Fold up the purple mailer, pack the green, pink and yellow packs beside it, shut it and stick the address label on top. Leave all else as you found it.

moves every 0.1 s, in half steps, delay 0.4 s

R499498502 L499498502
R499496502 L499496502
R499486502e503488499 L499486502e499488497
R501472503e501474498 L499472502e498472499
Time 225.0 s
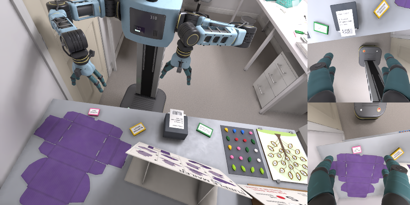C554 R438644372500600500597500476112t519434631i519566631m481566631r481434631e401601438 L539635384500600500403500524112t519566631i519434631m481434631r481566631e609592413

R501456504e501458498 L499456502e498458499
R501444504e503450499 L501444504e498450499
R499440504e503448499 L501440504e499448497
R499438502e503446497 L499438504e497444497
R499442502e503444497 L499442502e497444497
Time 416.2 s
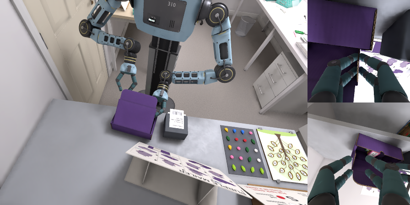C554 R478664385488573432598521506030t518477631i519523631m481523631r481477631e422634464 L518676354474530408596512476000t518506630i519494630m481493630r481505630e605636399

R521476498502464526500
R521474498502464526500
R521474498502462526500
R521474500502462526500
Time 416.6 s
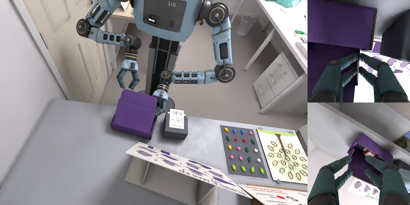C554 R480660386491573433589536527030t518477631i519523631m481523631r481477631e420631461 L518676354474530408596512476000t518506630i519494630m481493630r481505630e605636399

R520476498502464526500
R521480494500464525500
R525484489498466527500
R528490484493466527500
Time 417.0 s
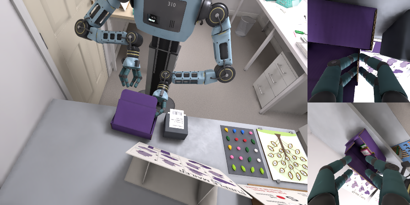C554 R484655385494573432575548545030t518477631i519523631m481523631r481477631e420629456 L518676354474530408596512476000t518506630i519494630m481493630r481505630e605636399

R530494478489468528500
R531498476486468529500
R533500475486468529500
R533500475486468529500
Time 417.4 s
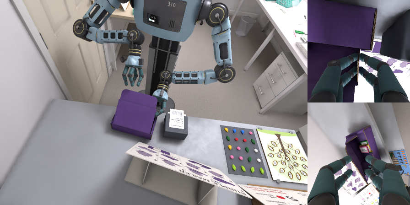C554 R488652384497572431555559559030t518477631i519523631m481523631r481477631e420627450 L518676354474530408596512476000t518506630i519494630m481493630r481505630e605636399

R529502474487470527500t500501500
R519508473491478520500t500504499i500494499m500494499r500505499
R505516472t500505500i500496500m500496500r500504500
R496522473i500496500m500496500
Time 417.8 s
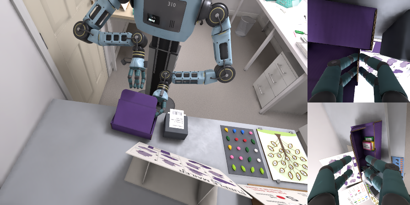C554 R493652379499567425532571563030t518477631i519523631m481523631r481477631e422626444 L518676354474530408596512476000t518506630i519494630m481493630r481505630e605636399

R493522475t500503499i500496499m500496499r500504499
R494520479t500510497i500484495m500485495r500515495
R495516482t500503500i500496500m500496500r500504500
R495512488t500504499i500495499m500495499r500505499
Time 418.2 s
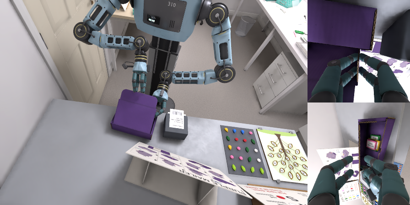C554 R496654374500563422516577562023t518480631i519520631m481520630r481480630e424625440 L518676354474530408596512476000t518506630i519494630m481493630r481505630e605636399

R497508491t500498502i500505503m500504503r500496503
Rt500503499i500495499m500496499r500504499 Lt500481490i500532477m500534474r500474484
Rt500507498i500489496m500489496r500511496
Rt500499501i500502501m500502501r500498501
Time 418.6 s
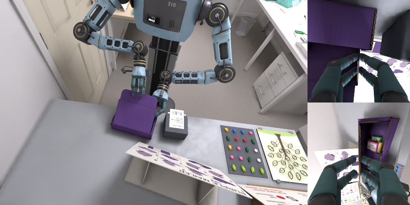C554 R495657370500563422516576562008t518487630i519511629m481512629r481488629e424625440 L518676354474530408596512476000t518506630i519494630m481493630r481505630e605636399

Rt500501502i500504502m500500502r500500502
Rt500500502m500506503r500494503
Rt500504500
Rt500505500
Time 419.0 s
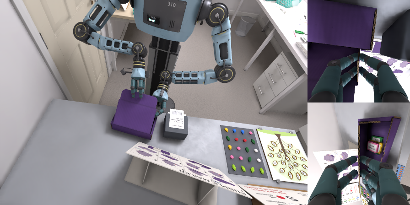C554 R494658369500563422516576562002t518490629i519508629m481508628r481492628e423625440 L518676354474530408596512476000t518506630i519494630m481493630r481505630e605636399

Rt500505500
Rt500503500i500499500m500499500r500501500
Rt500507496i500487494m500486494r500514494
Rt500514491i500475487m500474487r500526487
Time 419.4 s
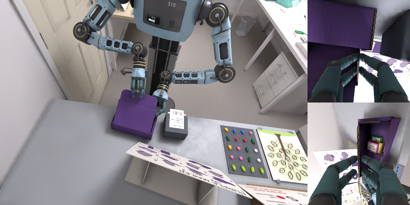C554 R494658369500563422516576562006t518491631i519513631m481513631r481487631e423625440 L518676354474530408596512476000t518506630i519494630m481493630r481505630e605636399

Rt500519487i500468480m500468480r500532480
Ri500472482m500472482r500524484
Rr500523485
hold
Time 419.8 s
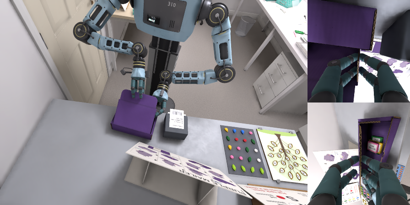C554 R494658369500563422516576562000t518494630i519510630m481510630r481492629e423625440 L518676354474530408596512476000t518506630i519494630m481493630r481505630e605636399

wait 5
Lt500490495i500517490m500519489r500486492
Lt500500501i500499500m500501500r500501500
Lt500502500i500498500m500498500r500502500
Lt500504500i500496500m500496500r500504500
Lt500508499i500492500m500492499r500509500
Lt500509499i500492500m500491499r500509500
Lt501509500m500494500r500507501
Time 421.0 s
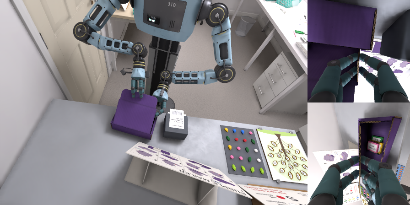C554 R494658369500563422516576562000t518495629i519508629m481508629r481495628e423625440 L518676354474530408596512476000t518508631i519492631m481491631r481507630e605636399

R499500504
L499498502t500501501m500500501
Lt500498500r500501500
L500496506503500499500t500497500
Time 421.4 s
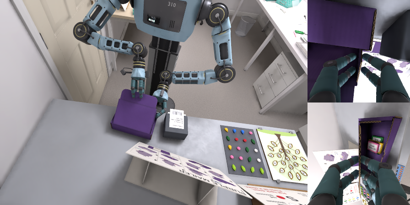C554 R494658369500563422516576562000t518495629i519508629m481508629r481495628e423625440 L518676354474530408596512476014t518516630i519485631m481484630r481514630e605636399

L502494513509500499500
L505492525516498495500
L507488536526498491500
L509486545531498489500e510494495
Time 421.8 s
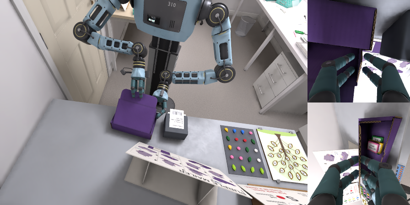C554 R494658369500563422516576562000t518495629i519508629m481508629r481495628e423625440 L518676354474530408596513476019t519518631i519483631m481482631r481516631e605636399

L510484547533500488500
L531484535529500488500
L566486510522502490500
L592488489515502492500
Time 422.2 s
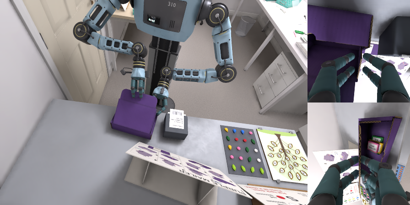C554 R494658369500563422516576562000t518495629i519508629m481508629r481495628e423625440 L519675358475541412597512478017t519517631i519483631m481483631r481517631e606636400

L596488474511502493500
R501504503496500501500t500517490i500473483r500524484 L576488465513502492500t500502500i500498500m500499500r500502500
R503512509489500503500 L546488456518504489500
R503524518480500504500 L518486445525504487500t500503500i500496500m500497500r500503500
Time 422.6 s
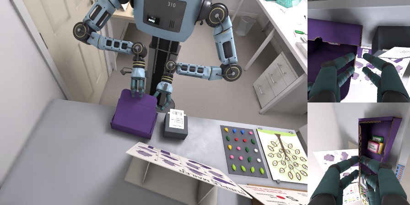C554 R494658369500563422516577562000t518495629i519508629m481508629r481495628e423625440 L526673363478556420597509479017t519517631i519483631m481483631r481517631e611633399

R505538525468500507500 L499484439530506484500
R505548529461500511500e511528531 L488480431535506484500t500504500i500496500m500496500r500504500
R507554532458500512500 L482480425537506482500
R507554530458500512500 L476482425538506485500t500505500i500495500m500495500r500505500
